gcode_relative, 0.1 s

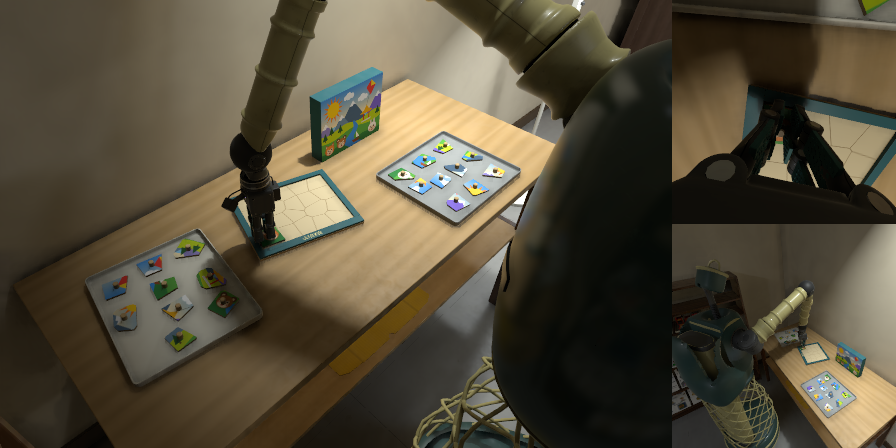R 693 -282 43, -1 0 -100, 64 -77 -1, 11. Base. Camera 307 462 859, 19 -69 -69, -96 -27 0

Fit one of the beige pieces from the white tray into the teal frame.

G91 G1 X-0.2 Y0.8 Z-1.8 A0.0 B0.0 C0.0 S0.0
